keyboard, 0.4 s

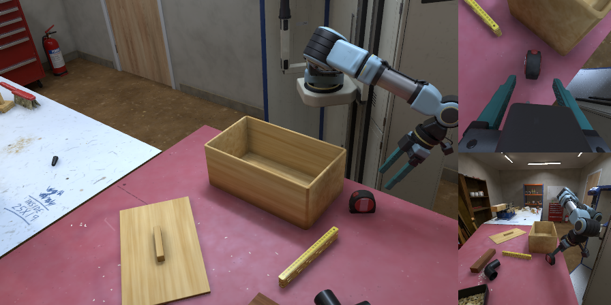R 378 776 945, -53 85 4, 7 -1 100, 62. Camera 896, -5 57 82, 100 8 0

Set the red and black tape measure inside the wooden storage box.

> d1 f4 s5 j1
